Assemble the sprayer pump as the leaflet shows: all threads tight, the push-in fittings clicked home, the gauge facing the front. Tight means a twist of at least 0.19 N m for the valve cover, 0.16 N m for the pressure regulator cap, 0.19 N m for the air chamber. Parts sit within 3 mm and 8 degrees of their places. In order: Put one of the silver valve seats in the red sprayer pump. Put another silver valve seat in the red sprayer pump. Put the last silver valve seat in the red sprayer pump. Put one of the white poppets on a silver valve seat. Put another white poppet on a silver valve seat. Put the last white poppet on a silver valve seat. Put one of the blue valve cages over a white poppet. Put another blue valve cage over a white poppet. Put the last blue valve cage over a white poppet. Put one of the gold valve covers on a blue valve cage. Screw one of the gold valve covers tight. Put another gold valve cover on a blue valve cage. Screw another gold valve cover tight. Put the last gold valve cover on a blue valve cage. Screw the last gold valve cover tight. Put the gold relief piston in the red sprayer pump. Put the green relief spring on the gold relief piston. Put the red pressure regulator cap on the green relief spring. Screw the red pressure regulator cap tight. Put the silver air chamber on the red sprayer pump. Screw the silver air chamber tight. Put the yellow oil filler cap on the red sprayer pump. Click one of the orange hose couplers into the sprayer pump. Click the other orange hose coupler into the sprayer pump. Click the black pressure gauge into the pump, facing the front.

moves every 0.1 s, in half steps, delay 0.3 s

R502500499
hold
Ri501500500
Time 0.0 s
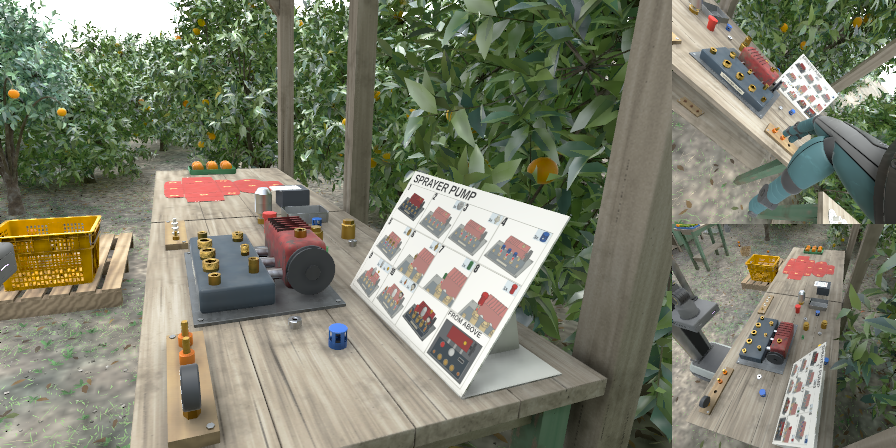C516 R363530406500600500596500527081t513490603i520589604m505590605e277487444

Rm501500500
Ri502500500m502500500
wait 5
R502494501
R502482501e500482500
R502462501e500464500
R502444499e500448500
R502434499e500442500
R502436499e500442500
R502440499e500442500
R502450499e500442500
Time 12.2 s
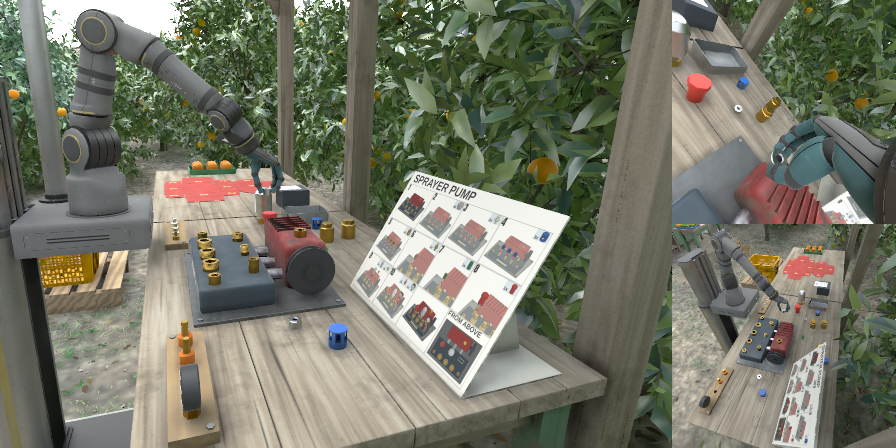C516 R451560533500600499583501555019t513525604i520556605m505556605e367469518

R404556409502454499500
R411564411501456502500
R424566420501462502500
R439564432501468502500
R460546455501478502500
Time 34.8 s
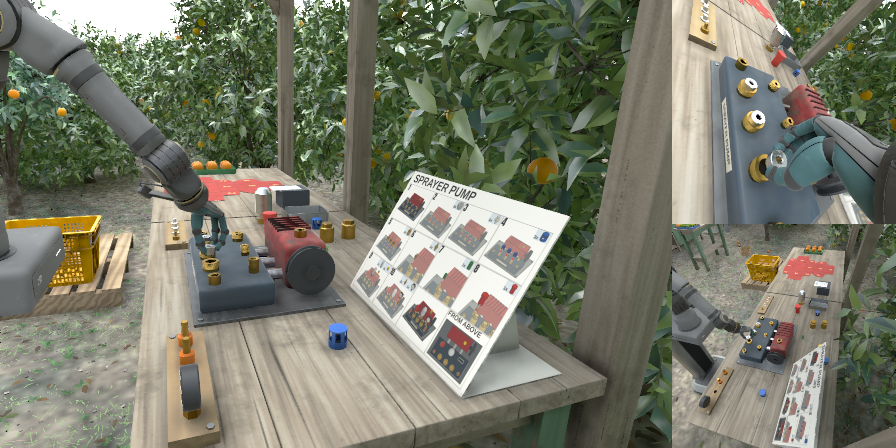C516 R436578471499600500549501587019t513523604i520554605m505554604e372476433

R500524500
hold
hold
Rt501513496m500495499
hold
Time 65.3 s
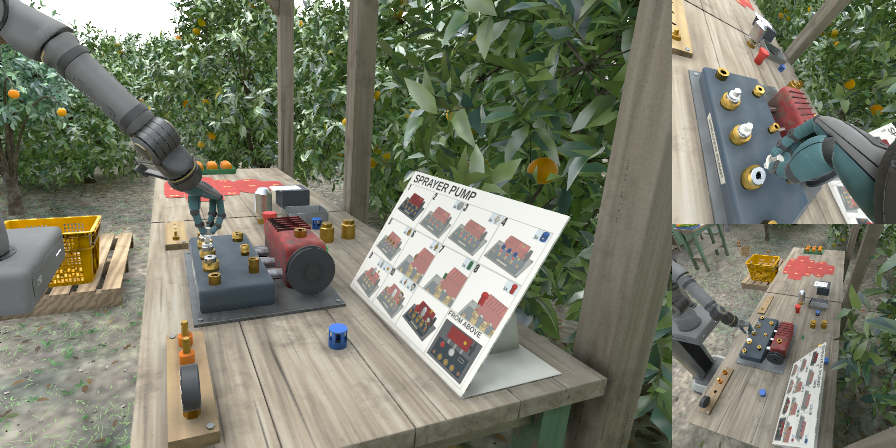C516 R436570472499600500563500578005t513530605i520547605m505548605e363472442

hold
hold
Rm500495498
hold
R501500502
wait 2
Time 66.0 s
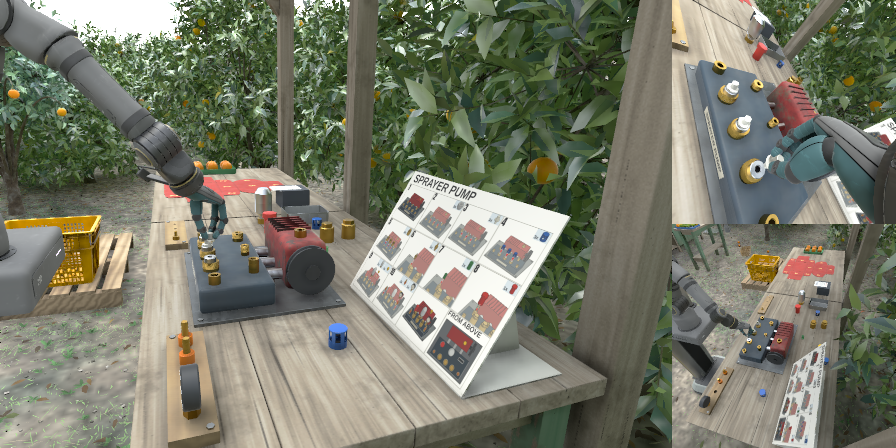C516 R436570471499600500563500577005t513530605i520547605m506548605e363473442

hold
hold
R501508498499502498500
R501518498
R501526498
R501528498
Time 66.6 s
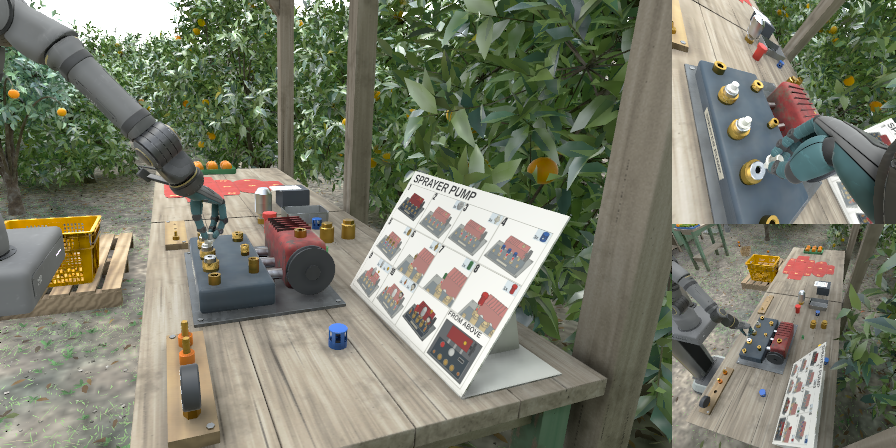C516 R436571471500600500563500577005t513530605i520547605m506548605e363473442

R501528498
R501528498e518510512
R502526499
R500526500
hold
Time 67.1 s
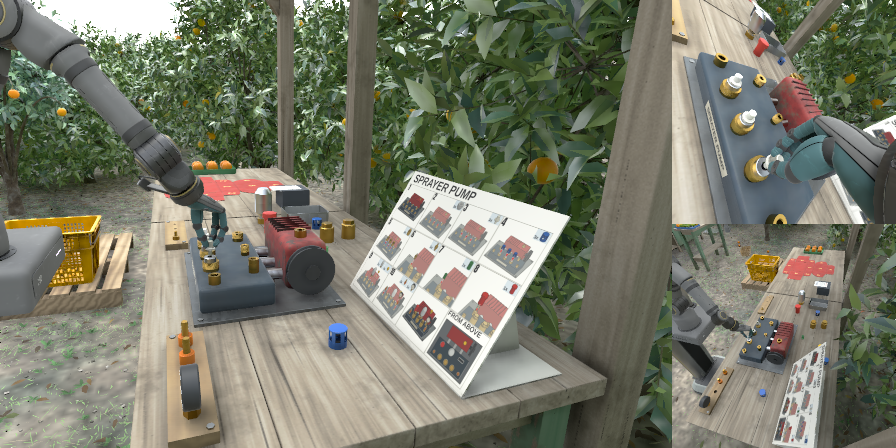C516 R436576471500600500564500577005t513530605i520547605m506548605e367474443

R500510500
hold
hold
hold
hold
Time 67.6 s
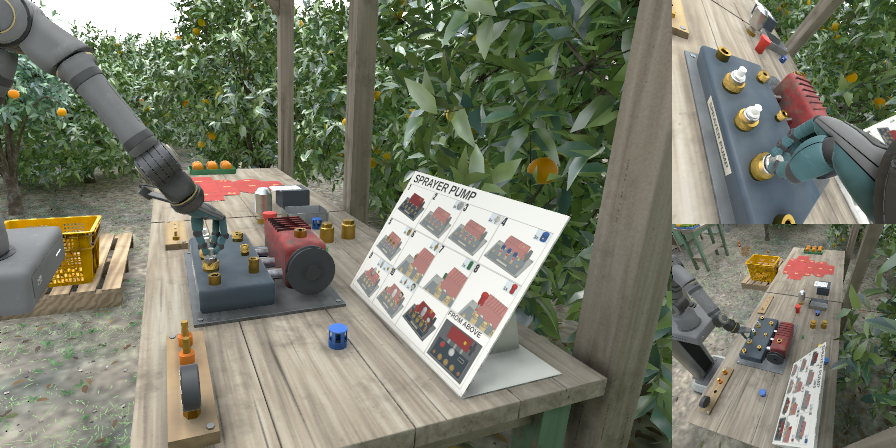C516 R436579471500600500564500577005t514530605i520547605m506547605e369475445

R502502499t500505499i500498500m500498499
R502500499t500502500i500499500m500499500
Rt500499500i500501500m500501500
Rt500499500i500502500m500502500
Rt500498500i500503500m500503500
R502494499500502500500t500498500i500503500m500503500
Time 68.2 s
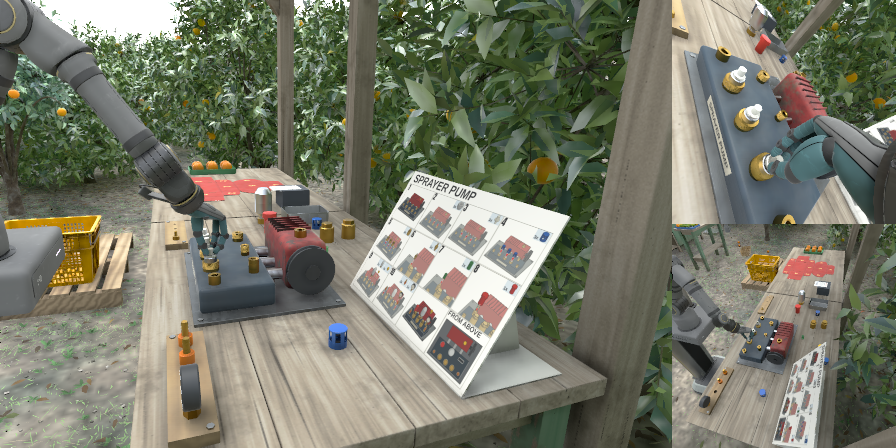C516 R436579471500600500564500577006t514529605i520547606m506547605e368475445

R505470496500508500500t500494499i500507499m500507500
R512442492500518500500t500489499i500512500m500512500
R532422481500530500500t499485499i500516500m500516500
R556418470500540500500t499486500i500515501m500515501
R576430460500546500500
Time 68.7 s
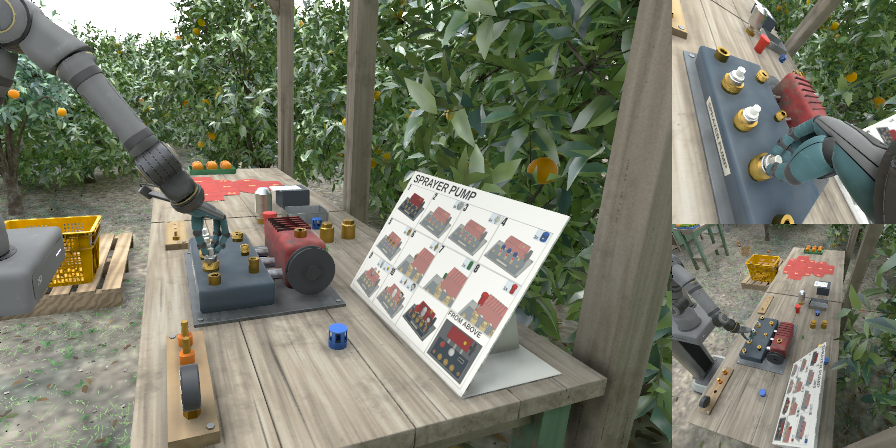C516 R437577471500600500566500575015t514525605i520552605m506552604e366474444

R590446452500550500500
R599464445500552500500
R606478439499552498500
R610494434499550498500
R615508428499550498500
